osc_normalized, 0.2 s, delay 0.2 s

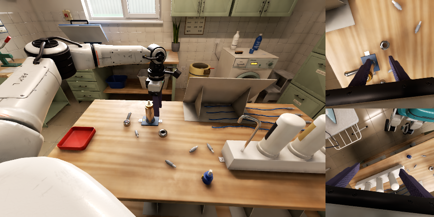R 418 -268 480, 0 0 -100, 0 100 0, 128. L 524 348 145, 0 -1 -100, -90 -44 0, 58. Head 35 38. Camera 141 50 531, 64 45 -62, 58 -82 0

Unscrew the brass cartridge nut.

[0.000, 0.000, 0.000, 0.000, 0.000, 0.000, -1.00, 0.068, 0.209, -0.009, 0.002, 0.001, -0.227, 0.10, 0.000, 0.000]
